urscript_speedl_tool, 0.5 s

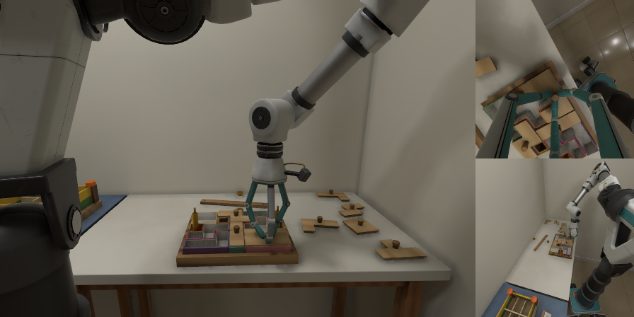R 69 324 517, -1 100 0, -86 -1 -51, 10, tips 0 -11 198, 12 6 199, -8 5 199. Base. Camera 382, 0 24 97, 100 1 0

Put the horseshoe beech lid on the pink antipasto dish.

speedl(in_tool([0.000, 0.001, 0.000, 0.00, 0.00, 0.00]), a=5)
rq_move(208)
set_thumb([0.000, -0.023, 0.003])
set_index([0.022, 0.013, 0.001])
set_middle([-0.022, 0.012, -0.002])
set_base([0.000, 0.000, 0.000])
